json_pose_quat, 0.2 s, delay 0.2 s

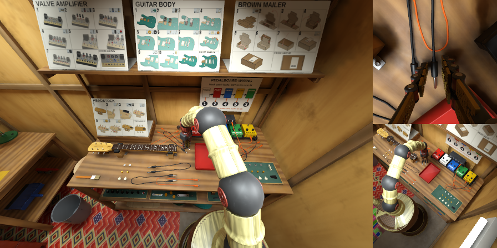R 673 117 21, 0 -1 -100, 65 -76 1, 26. Base. Camera 60 184 900, 70 -8 -71, -11 -99 0
{"arm": {"position": [0.673, 0.117, 0.021], "rotation": [0.003, 0.937, 0.349, -0.001], "gripper": 0.026}, "base": [0.000, 0.000, 0.000]}

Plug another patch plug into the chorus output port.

{"arm": {"position": [0.679, 0.124, 0.018], "rotation": [0.003, 0.937, 0.350, -0.002]}}
